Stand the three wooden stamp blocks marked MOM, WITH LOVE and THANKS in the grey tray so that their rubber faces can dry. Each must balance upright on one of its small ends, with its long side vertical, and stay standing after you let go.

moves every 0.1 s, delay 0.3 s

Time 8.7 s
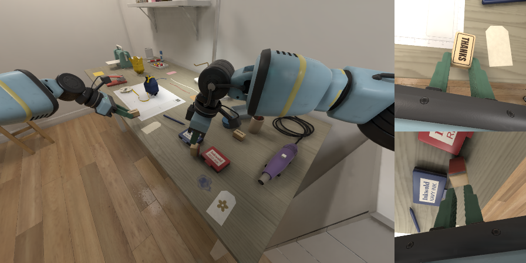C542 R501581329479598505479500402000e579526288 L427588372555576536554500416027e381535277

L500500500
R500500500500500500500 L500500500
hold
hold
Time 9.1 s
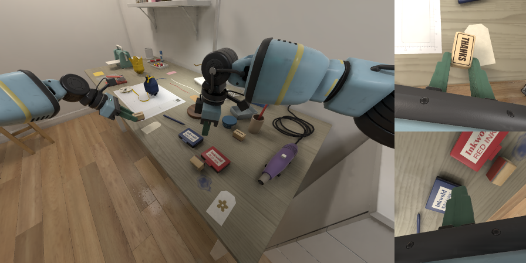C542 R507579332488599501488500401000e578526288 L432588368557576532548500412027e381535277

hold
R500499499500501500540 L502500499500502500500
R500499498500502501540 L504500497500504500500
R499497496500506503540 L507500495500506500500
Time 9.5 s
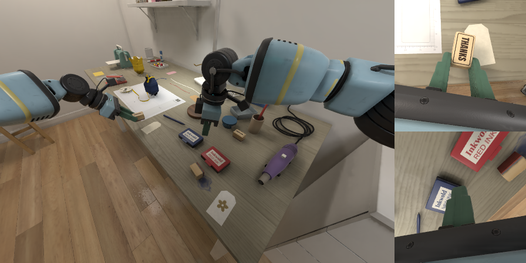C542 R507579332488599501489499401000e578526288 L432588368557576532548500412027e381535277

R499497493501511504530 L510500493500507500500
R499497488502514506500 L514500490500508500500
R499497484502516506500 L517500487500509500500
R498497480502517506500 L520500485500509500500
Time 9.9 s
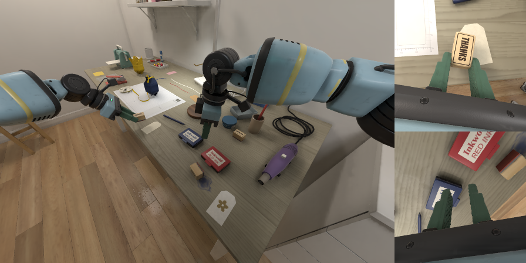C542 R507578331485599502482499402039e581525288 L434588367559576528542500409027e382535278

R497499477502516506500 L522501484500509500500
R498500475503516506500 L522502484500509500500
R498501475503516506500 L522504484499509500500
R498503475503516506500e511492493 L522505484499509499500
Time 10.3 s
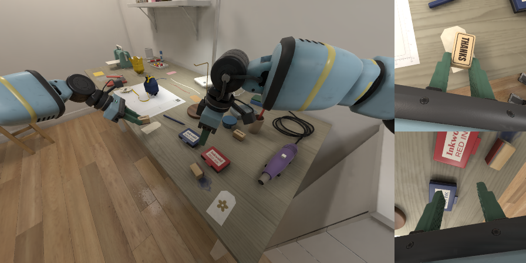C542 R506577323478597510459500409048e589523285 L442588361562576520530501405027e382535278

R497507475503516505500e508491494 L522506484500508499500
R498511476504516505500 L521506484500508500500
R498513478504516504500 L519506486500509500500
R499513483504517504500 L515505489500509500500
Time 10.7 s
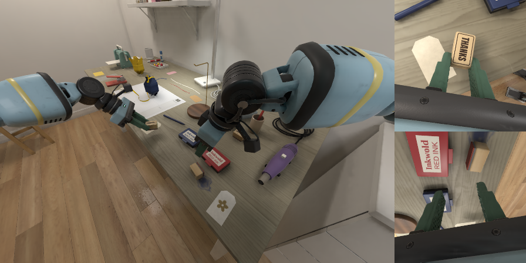C542 R505578312473594522438500422048e594520282 L452590354564576511517500401027e383536279

R498512487504516504500 L512504491500508500500
R498509490503512503500 L508502494500506500500
R499505494503508502500 L505501497500504500500
hold
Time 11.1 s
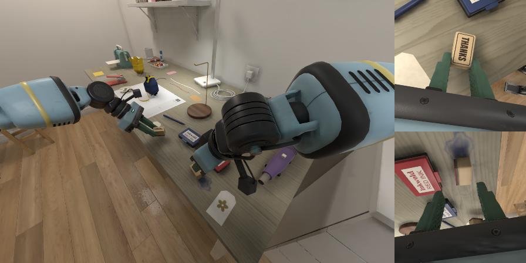C542 R504583304474590535420500439048e594519282 L459592348565576503504500400027e386537281

L501500500500501500500
L500500500
hold
R500501500
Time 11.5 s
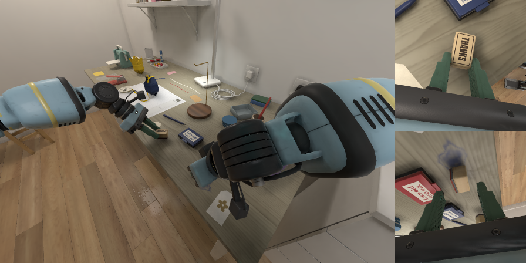C542 R504585301475588540415500448048e592520282 L461592347565576499499500400027e387537282

R499506501502501502500 L500502500
R498512503506501504500 L500504500
R498518505509500505500e502515503 L500507500e500501499
R497520506510500506500e502519504 L500508500e501503501
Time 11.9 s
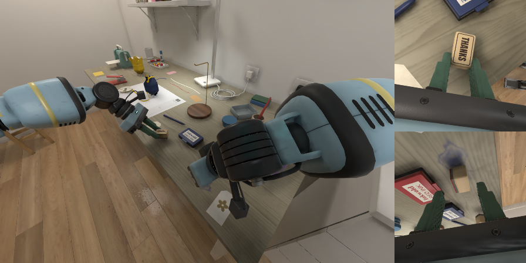C542 R504586302475587541415500448048e592521283 L461593347565576499498500400027e387537282

R497518503509500506500e503521504 L500507500499500500500
R498515501506500504500e502518503 L500505500e501503501
R499509501503500502500e500509501 L499502500
R500505501e499504500 L500502501
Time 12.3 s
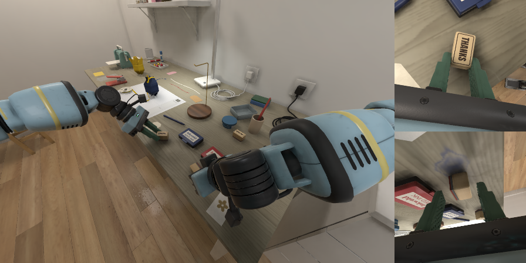C542 R502593303468579553414500448048e593528284 L461595346565576499498500400027e387538282

hold
hold
hold
hold
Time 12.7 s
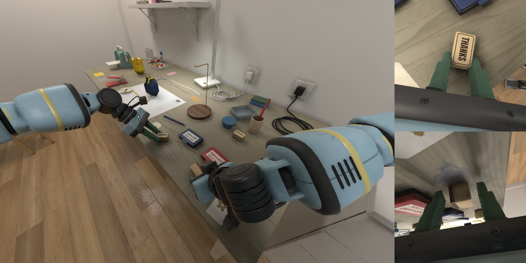C542 R502598304467577555414500448048e593533285 L461597347565576498498500400027e388540283

L500500500
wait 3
R500500500500500500460 L500500500500500500521
R500500500500500500460
R500500500500500500460
R500500500500500500468
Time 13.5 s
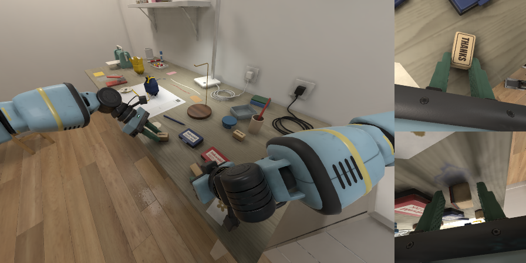C542 R502598304467577555414500448047e593532285 L461597347565576498498500400028e388539283

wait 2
R500499500
R501495500499499500500 L499498500
R502488501498497498500 L497493499500501500500
R505478501495493496500 L494486498500502498500
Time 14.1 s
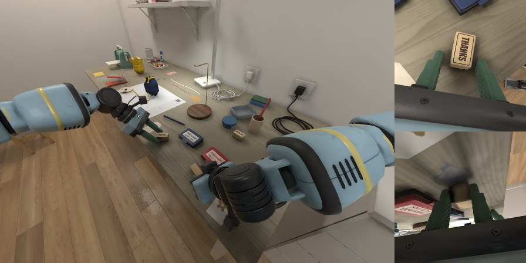C542 R502598304467577555414500448028e593532285 L461597347565576498498500400048e388539283

R508472501493489495500 L490481497500503497532
R512468504492486494500e517466482 L484476496500504497500
R515468507491485492500 L479475494500504497540
R517471511491485492500 L475477493500504496540
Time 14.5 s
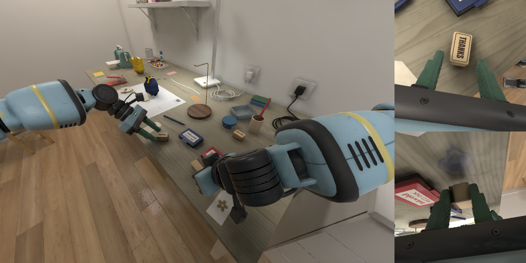C542 R505589305466582546420500440028e598524281 L459592346567574497495500400052e386538281

R519476514492485492500 L472479492499505496529
R521481516493485491500 L470482492499505496500
R521485517493485490500 L470485492499504496500
R519489517493485490500 L472488492499504497500
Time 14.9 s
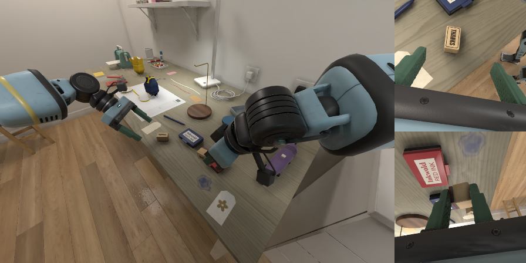C542 R512577309467590527436500423028e604515275 L448582343570571492489500401109e380536277

R519494519494484489500 L476491493499505497500
R520498520495484489500 L481494495499505496500
R520500521496485489500 L485497496499504497500
R520501522497485488500 L490499497500503498500
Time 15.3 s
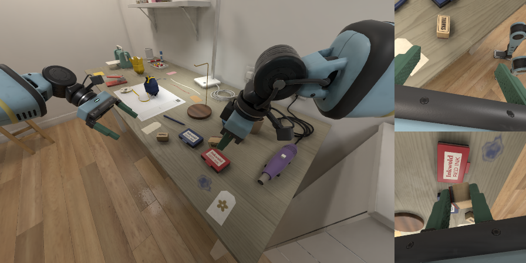C542 R521572317477597511455499411028e602515276 L436576340573567487482500402110e376536273

R520500524498485488500 L495499498500502498500
R519500525498485488500
R519501525498485488500e478496508 L500500500
R519501526499485488500e477496508
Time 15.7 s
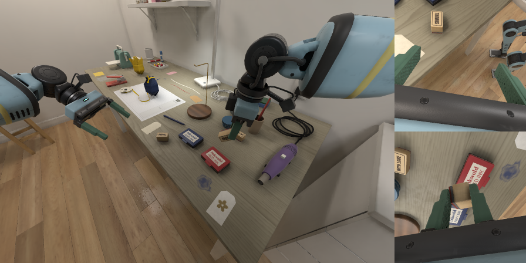C542 R530571326492600501476500403028e596516280 L431575338575564483478500403110e375537272

R518500527500485488500e478500508
R518500528501485488500
R518501530502485488500
R518501531502485488500
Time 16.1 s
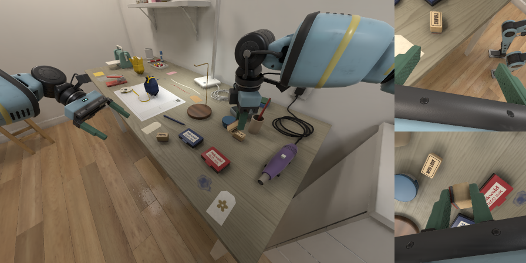C542 R538572338510599499499499400028e586516283 L431575338575564483477500403110e376537272

R518500532503484488500
R518500533504484488500
R517501534504485488500
R517502535505485489500
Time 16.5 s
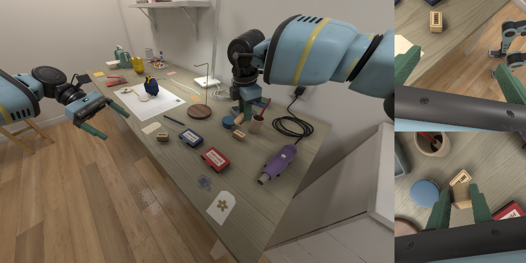C542 R546572351527596505522499402028e577518286 L431575338575564483477500403110e376537272

R517503536506485489500
R517506537507484489500
R516508538507484489500
R516509540507485490500
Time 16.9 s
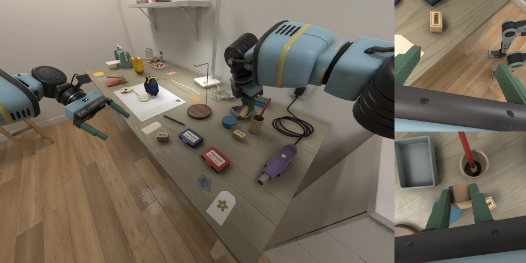C542 R554572366541589518543499410028e570521289 L431575338575564483477500403110e376537272

R515511540508485491500
R513511538509484491500
R512510535510484491500
R509508531510484492500
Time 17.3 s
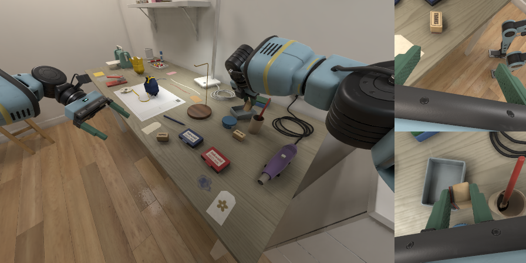C542 R561576382547580537562499422028e563529291 L431575338575564483477500403110e376537272

R506507525509486494500
R504504518507489496500
R502503510505493497500
R500502504
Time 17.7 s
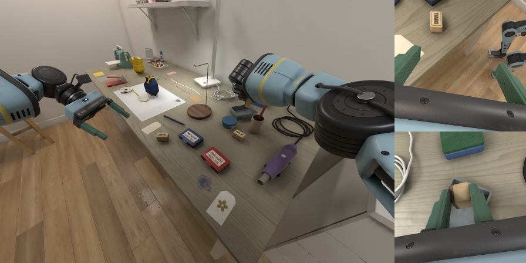C542 R565580395546568557578499438028e564534291 L431575338575564483477500403110e376537272

hold
hold
R500500500
hold
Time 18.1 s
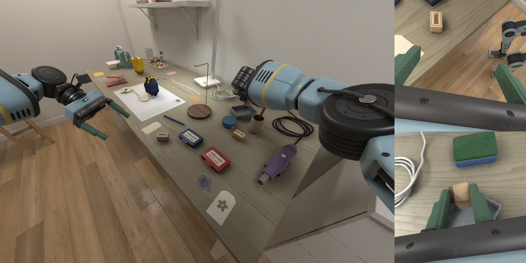C542 R566581398544564563582500442028e566535291 L431575338575564483477500403110e376537272

R501503500
R501507500
R502512499
R501514499
R501515500
R500514500
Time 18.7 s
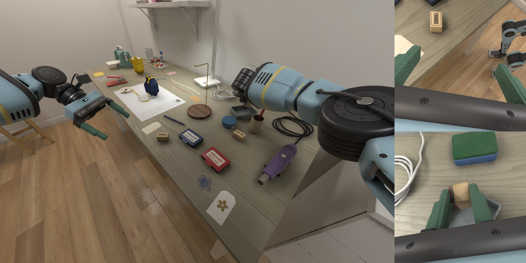C542 R567584398544564563582500442028e566536291 L431575338575564483477500403110e376537272

R500511500
R500507500
R500505500
R499504500
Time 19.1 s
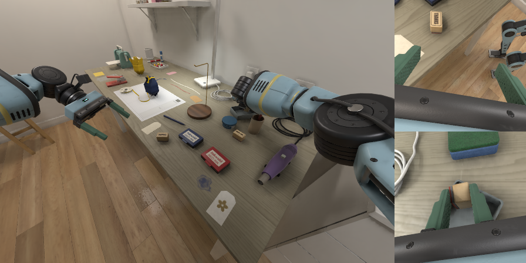C542 R567589398544564563582500442028e566539292 L431575338575564483477500403110e376537272

R499504500499500501500
hold
hold
R499503500499499501510
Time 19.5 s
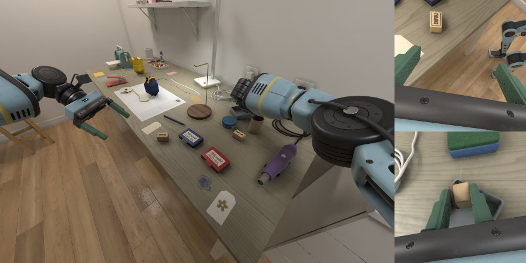C542 R567590398544564563582500442028e566540292 L431575338575564483477500403110e376537272

R499501500499499501509
hold
hold
hold
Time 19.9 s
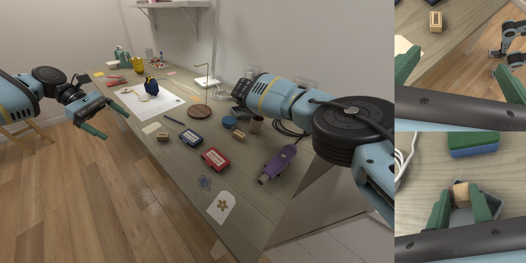C542 R567590398544565563582500443038e566540292 L431575338575564483477500403110e376537272

hold
hold
R501496500
R501490499
R500481498500502500500
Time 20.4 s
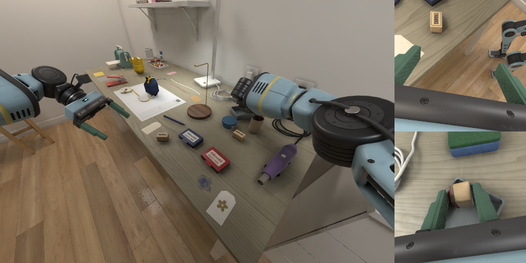C542 R567590398543565562582500443037e566540292 L431575338575564483477500403110e376537272

R499473496499504501511
R499464489496508503500
R500458482494513505500
R499458475493515506500
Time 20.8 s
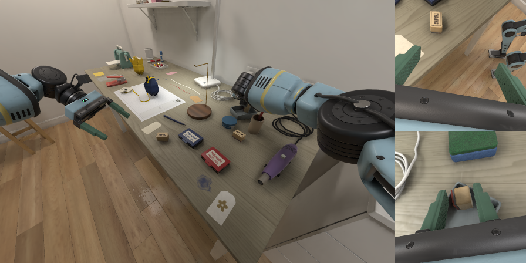C542 R567583397545566561581500441038e566535291 L431575338575564483477500403110e376537272

R497462470493516507500
R497466466493517508500
R496469463493517508500
R495474462494517508500
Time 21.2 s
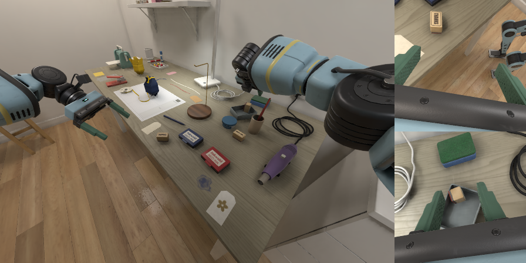C542 R566565387549575545566501425048e565525290 L431575338575564483477500403110e376537272

R495478463494517508500
R494483465495517509500
R494487467495517510500e508484493
R494491470496517510500
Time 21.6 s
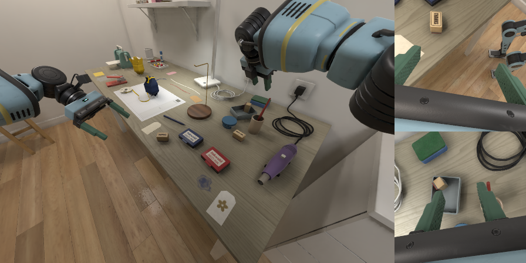C542 R564553371548584525546501411048e568515287 L431575338575564483477500403110e376537272

R493495472497517509500
R493501474497517510500
R493505476498517510500
R493510478499517510500
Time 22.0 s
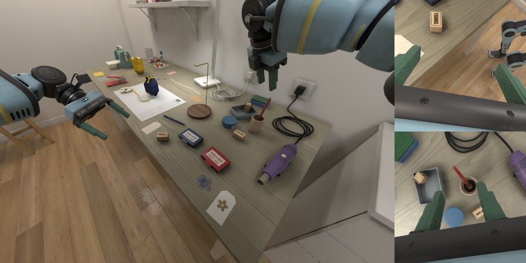C542 R561548358540591510522501402048e573509284 L431575338575564483477500403110e376537272

R492515480499517510500
R491521482499517511500
R491526484501516511500
R491531486502516510500
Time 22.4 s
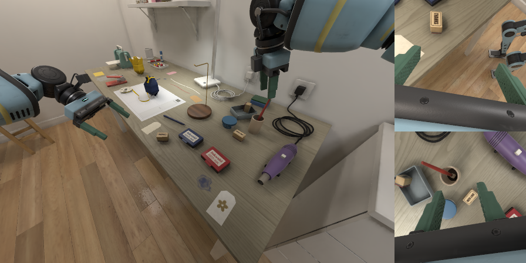C542 R557552348527596500497501400048e581509282 L431575338575564483477500403110e376537272

R491535488502517510500
R491537492502517510500
R492537495503516510500
R493533498504516509500e516513497
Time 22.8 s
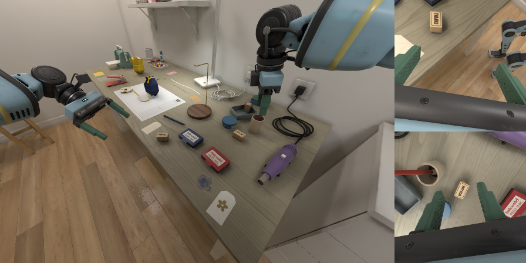C542 R553568341510600498468501405048e592515281 L431575338575564483477500403110e376537272

R494528501504516509500
R495522504505516509500
R496516506505516509500
R498511506504512506500
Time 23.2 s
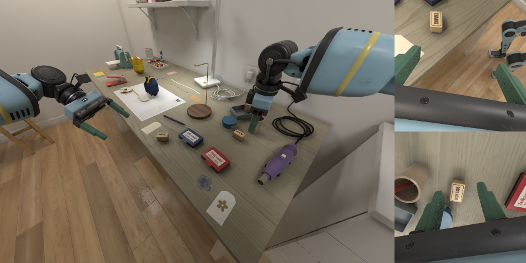C542 R550580341498600502449501414048e599521280 L431575338575564483477500403110e376537272

R499507505503508504500
R499503503502504502500
hold
hold
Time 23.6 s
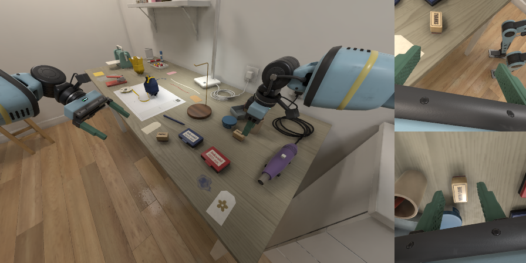C542 R549585343489599510434500425048e603524278 L431575338575564483477500403110e376537272

hold
Re497490499
Re494479497
Re492477497
Re492480497
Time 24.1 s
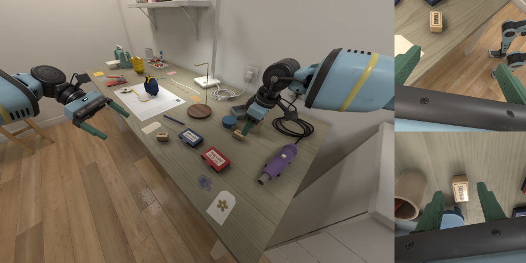C542 R549586343489599510433500426048e603523278 L431575338575564483477500403110e376537272

Re490481498
Re489480497
Re487479497
R500500500e486480497
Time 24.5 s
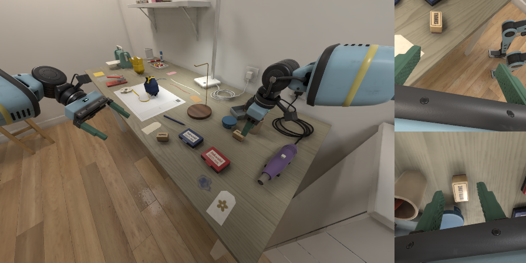C542 R549586343489599511433500426048e599514277 L431575338575564482477500403110e376537272

R501500500e488484497
Re493491498
hold
hold
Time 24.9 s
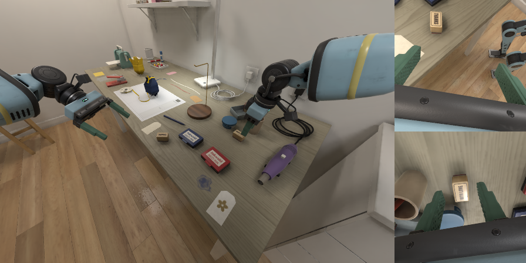C542 R549586343489599510433500426048e593506276 L431575338575564483477500403110e376537272

hold
R499503501504502504500e512505497
R498506502508504508500e523510494
R497512503510506511500e529515492
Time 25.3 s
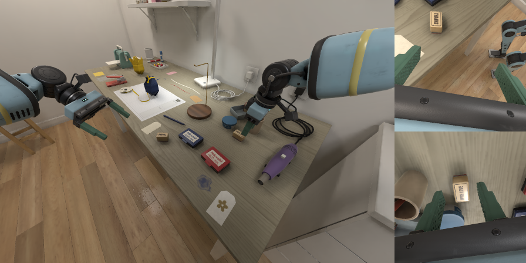C542 R549586343489599510433500426048e593505276 L431575338575564483477500403110e376537272

R496516504512507512500e530521493
R497517504513506512500e530522491
R498515503513504513500e527521490
R498512501513502513500e526522489
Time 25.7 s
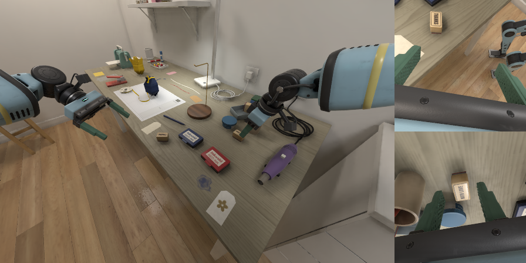C542 R548591345476594526427501432048e604512273 L431575338575564483477500403110e376537272

R499510500513501511500e524522489
R500507500510500509500e518518491
R500504499507500506500e513514493
R500502500504500503500e507508496
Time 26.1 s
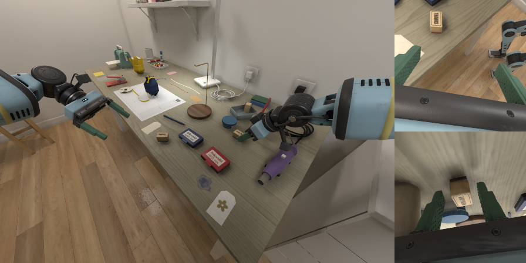C542 R547596346462581545424501435048e615521269 L431575338575564483477500403110e376537272

hold
hold
hold
R500500500500500500460
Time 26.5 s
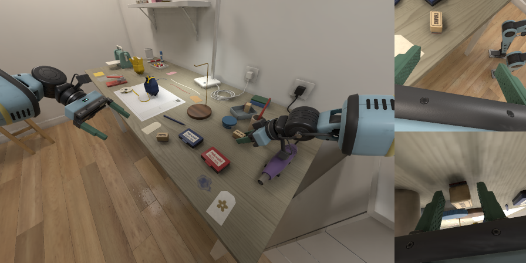C542 R547598345457575550424501435048e618525267 L431575338575564483477500403110e376537272

R500500500500500500460
R500500500500500500460
hold
R500499500
R500495500499499500500
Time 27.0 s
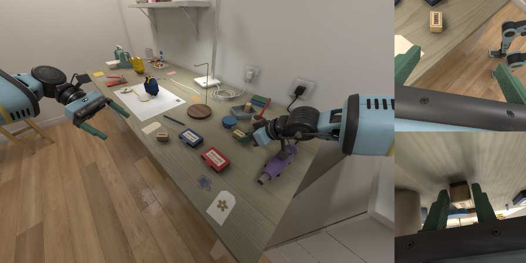C542 R547598346457575550424501435027e618525267 L431575338575564483477500403110e376537272

R501488499499498499500e504500496
R502477496497495496500e505500495
R503467493494491494500
R503463493492487492500
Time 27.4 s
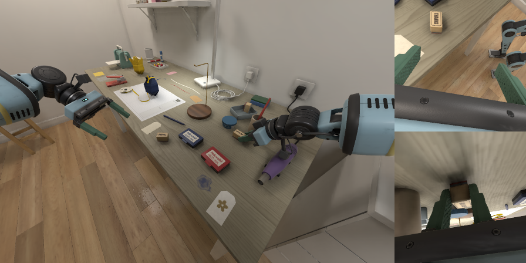C542 R547596345457576549425500434027e619524266 L431575338575564483477500403110e376537272

R504464493492486491500
R504467494492485490500
R504472495492485489500
R504478498493485489500
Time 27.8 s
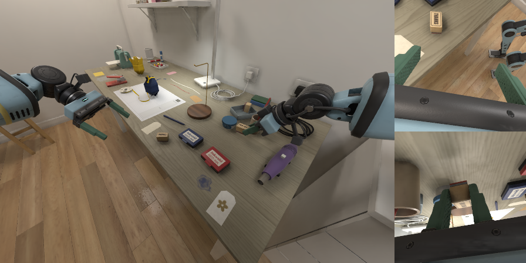C542 R548582343458584536436501423027e619521265 L431575338575564483477500403110e376537272

R504483500494486489500
R504489501495486488500
R504494503495486488500e477491513
R504498505496486488500e476492513
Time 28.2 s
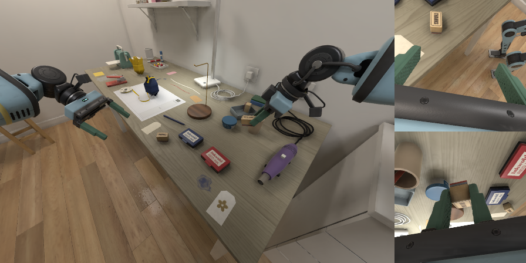C542 R550570341466593517455500411027e612516269 L431575338575564483477500403110e376537272

R504500506497486487500
R503500508498486487500
R503500510498485487500
R503501511499485488500
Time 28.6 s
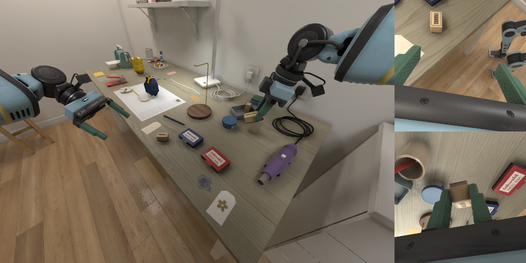C542 R552568342481598505475500403027e602513275 L431575338575564483477500403110e376537272

R503501512500486488500
R502501514500486487500
R501500516501486487500
R501500518502486487500
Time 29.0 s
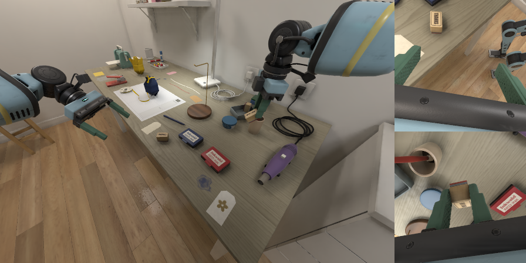C542 R554568347499600500497500400027e591513280 L431575338575564483477500403110e376537272

R502500519503486487500
R501500521504485487500
R501500523504485488500
R501501524504486488500
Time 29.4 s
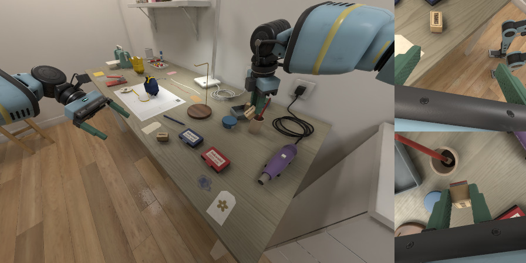C542 R554568354519598503519500402027e579514285 L431575338575564483477500403110e376537272

R500502526505486488500
R499504527506485489500
R499506529507485489500
R499508531508486489500
